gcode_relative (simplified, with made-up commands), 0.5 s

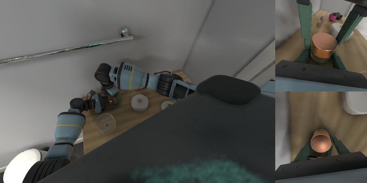R 528 -79 56, 0 0 -100, -95 -30 0, 71. L 529 -75 14, -7 -92 -39, -100 8 0, 61. Base. Head -30 52. Camera 137 -38 581, 53 -31 -79, -50 -86 0

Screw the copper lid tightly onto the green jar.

T1 G91 G1 X-0.4 Y0.0 Z1.2 A0.3 B0.1 C58.7 S71.4
T2 G91 G1 X0.0 Y0.0 Z0.0 A0.0 B0.0 C0.0 S51.5
